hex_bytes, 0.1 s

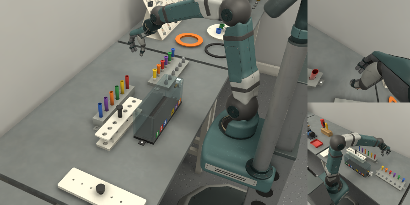R -59 762 1347, -1 100 2, -70 -2 71, 32, tips 15 23 125, 21 71 126, 4 69 126. Base. Camera 938, 1 62 79, 100 -2 0

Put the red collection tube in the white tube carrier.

8F57A485E80880278EB0180080080080080D800800800800800800800
